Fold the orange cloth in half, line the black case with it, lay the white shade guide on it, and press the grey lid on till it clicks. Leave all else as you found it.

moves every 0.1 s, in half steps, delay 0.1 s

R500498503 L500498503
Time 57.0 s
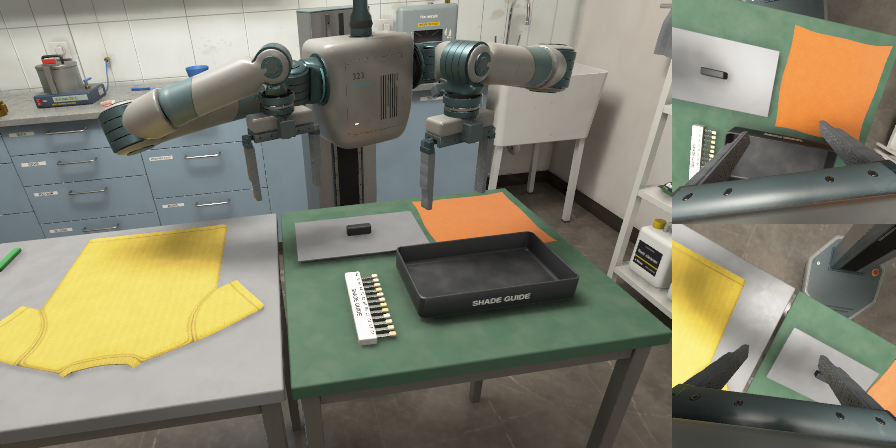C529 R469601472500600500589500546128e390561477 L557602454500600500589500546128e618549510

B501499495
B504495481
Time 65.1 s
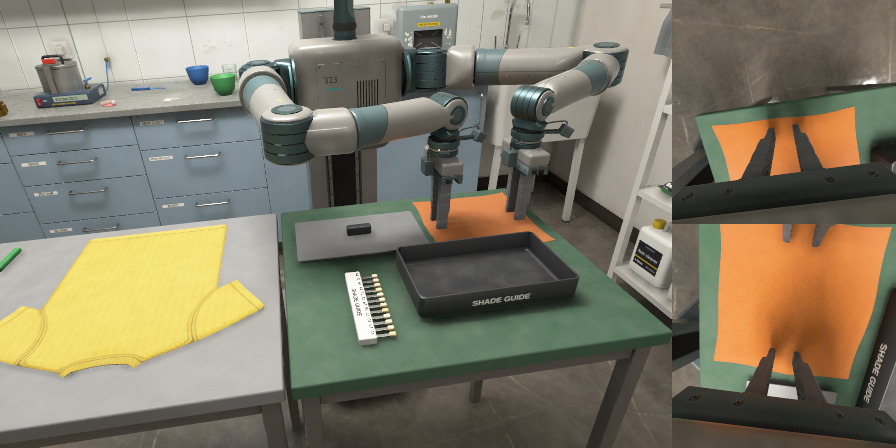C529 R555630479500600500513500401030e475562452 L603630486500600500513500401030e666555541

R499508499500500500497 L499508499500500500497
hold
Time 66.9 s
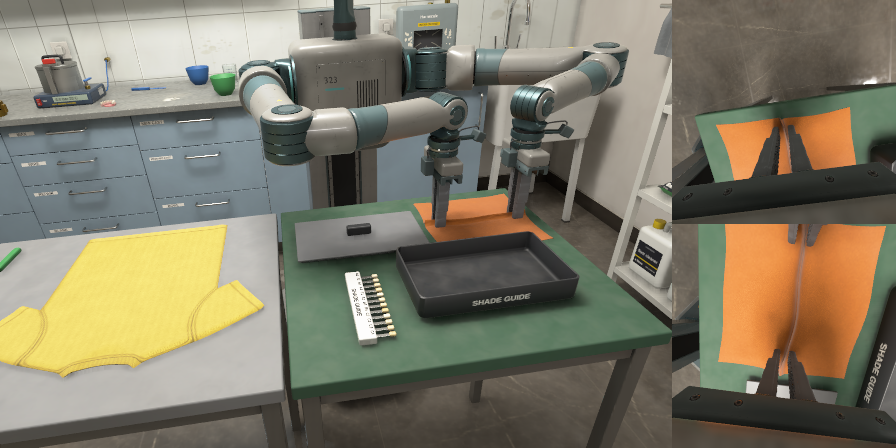C529 R555630479500600500512500401013e475562452 L603630485500600500513500401014e666555541

R497508500500500500497 L499508501499500501497
hold
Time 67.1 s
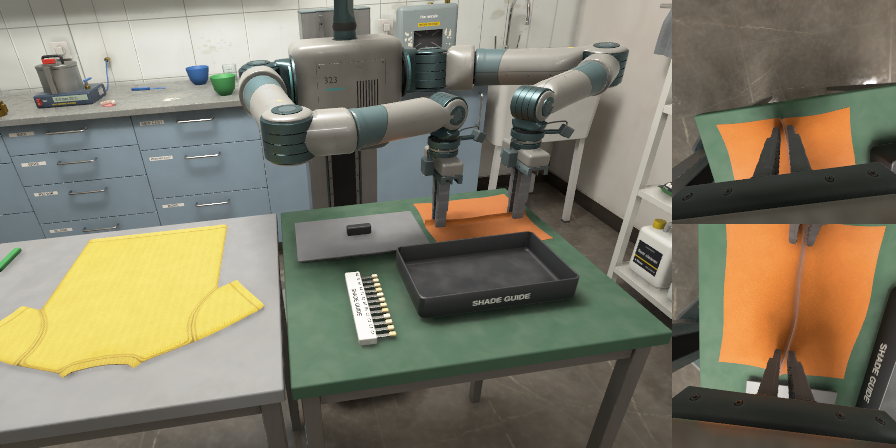C529 R555630479500600500512500401011e475562452 L603630485500600500513500401012e666555541

R497508500500500500497 L499508501500500500497
L497508500500500500500
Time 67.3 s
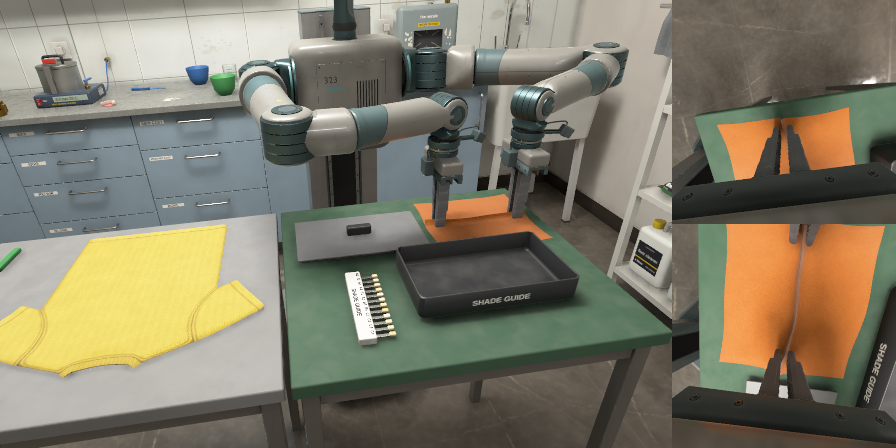C529 R555630479500600500512500401007e475562452 L603630485500600500513500401009e666555541

R497508500500500500497 L499508499500500500497
hold
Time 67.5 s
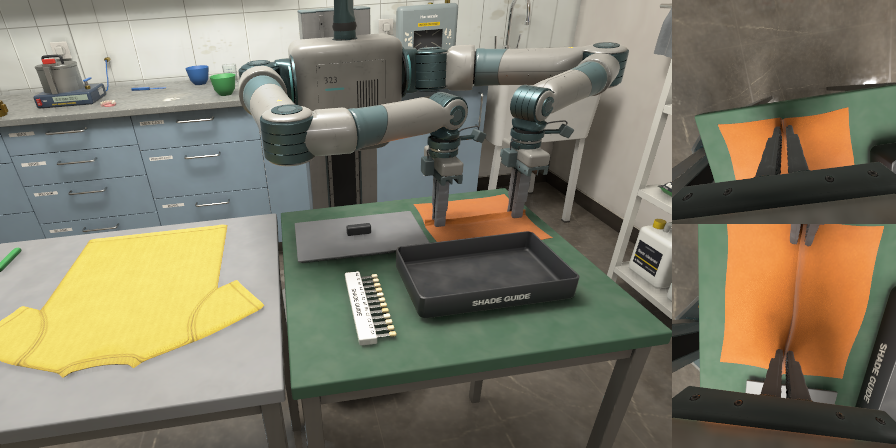C529 R555630479500600500512500401002e475562452 L603630485500600500513500401004e666555541

L499508501500500500497
hold
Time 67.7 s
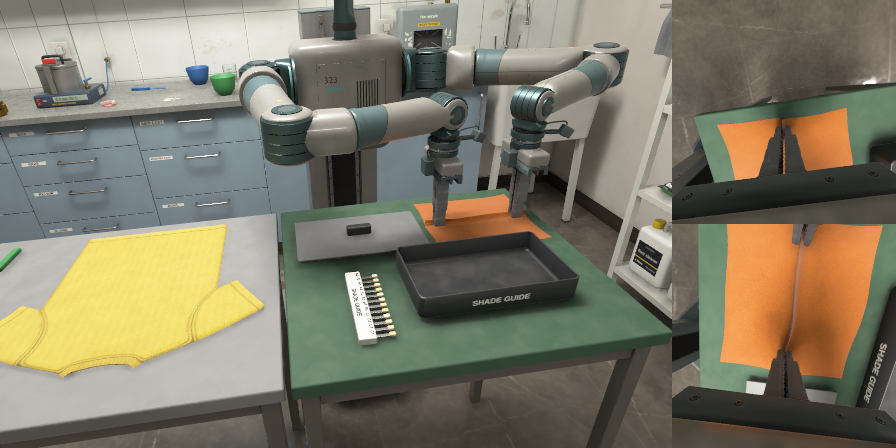C529 R555630479500600500512500401002e475562452 L603630485501600500513499401002e666555541

hold
hold
R497480500 L497480503
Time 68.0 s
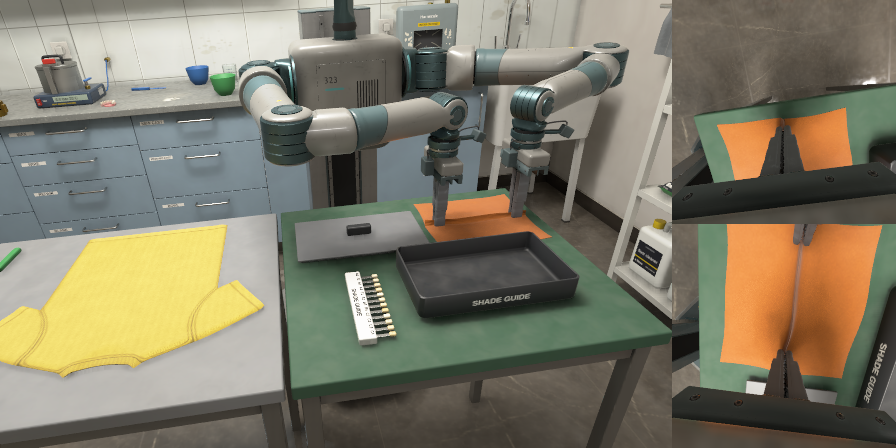C529 R555630479500600500512500401002e475562452 L603630485501600499513499401002e666555541

R497450500 L499450501500500500506
R497414500 L499416501
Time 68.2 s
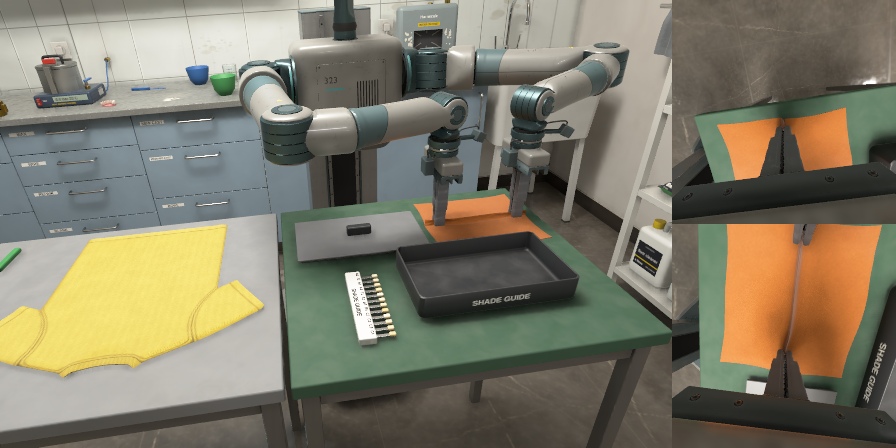C529 R556628479500600500512500401002e475561452 L603628485500600500513500401002e666555541

R497392503 L497392503
R497384503 L497382503500500500500
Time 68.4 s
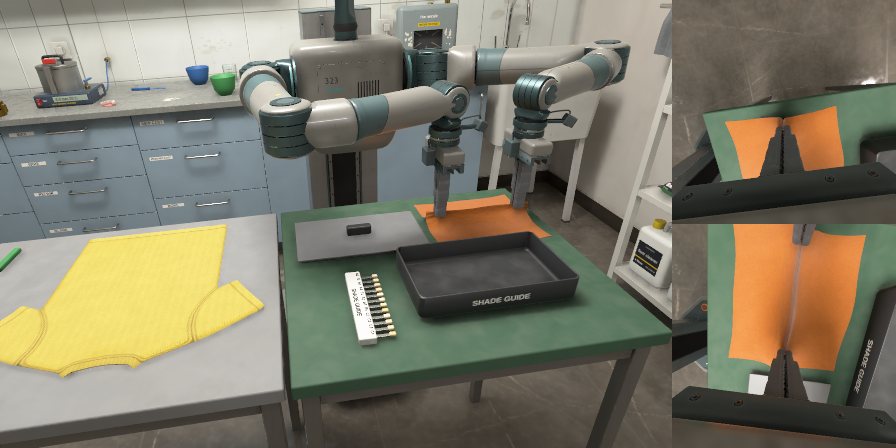C529 R555619479500600500512500401002e475555451 L603620485500600499513499401002e666552542

R499382501 L497382503
R499382499 L497382500
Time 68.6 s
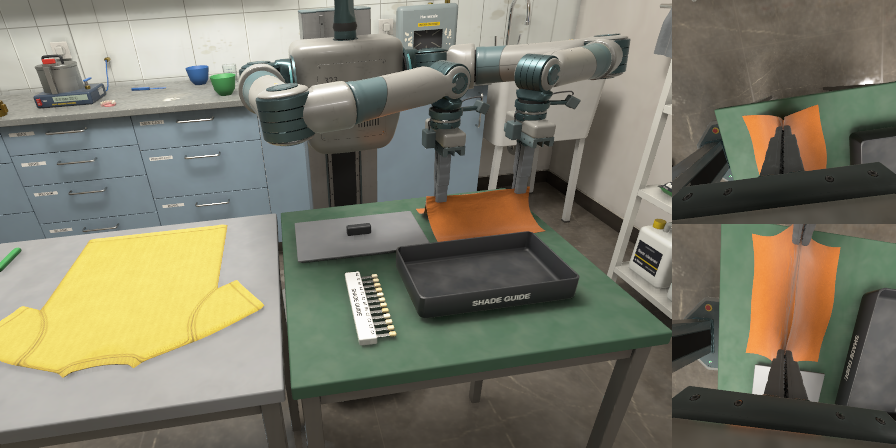C529 R555610479500600500512500401002e475549452 L603609485500600499513499401002e666548542

R496384493 L496384493e487450485
R487392476 L488390475e480446469
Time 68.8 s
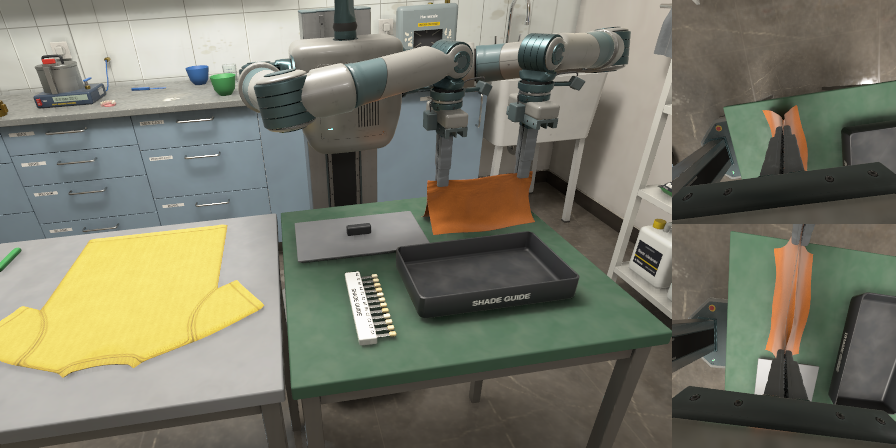C529 R556600478500600500512500401002e475543453 L603600485500600499513499401002e665544541

R478404454e472430506 L479402455
R469426428e458434504 L469426428
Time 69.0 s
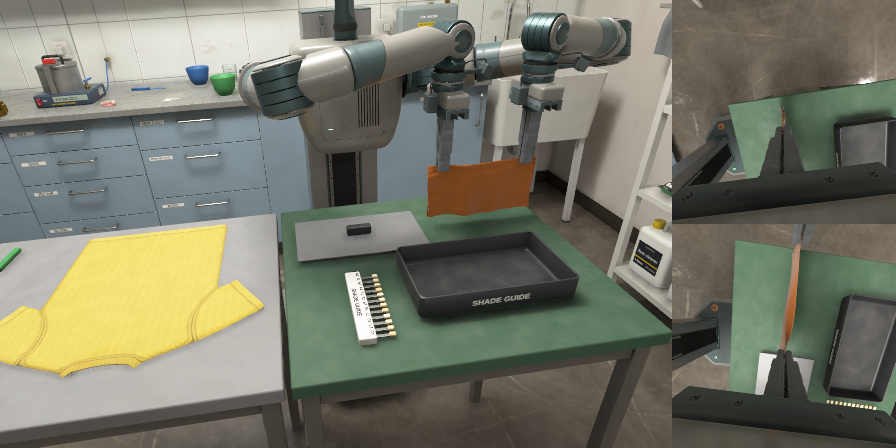C529 R554591475500600500512500401002e473538453 L602591482500600500513500401002e663539538

R463450409e450454500 L464452410
R460474398500498500500e450484494 L461476399
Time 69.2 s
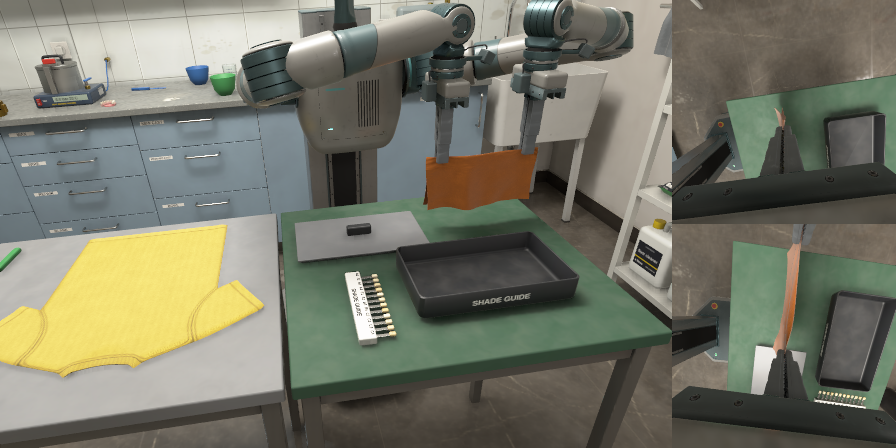C529 R551586468500600500512500401002e469532453 L599586474500600500513500401002e659536531

R461490393 L460490395
R460496392 L458496393
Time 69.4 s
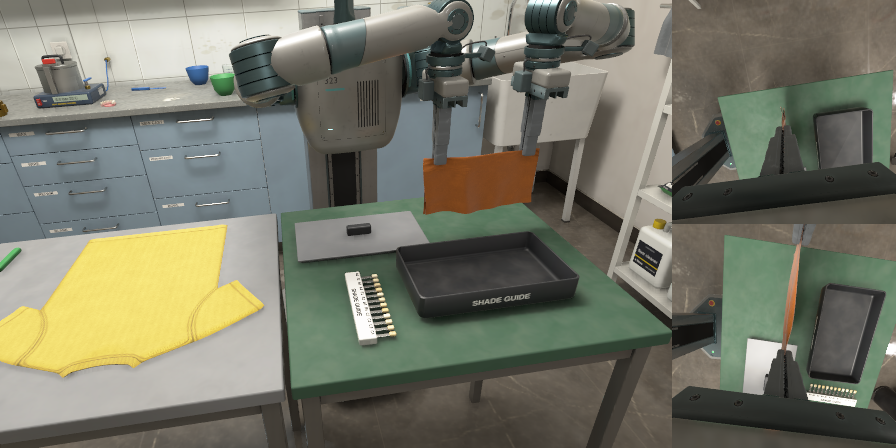C529 R548585459500600501513501401002e465532453 L596585465500600501513501401002e655534523

R457500392 L458498393497498500500
R457498395 L460500395
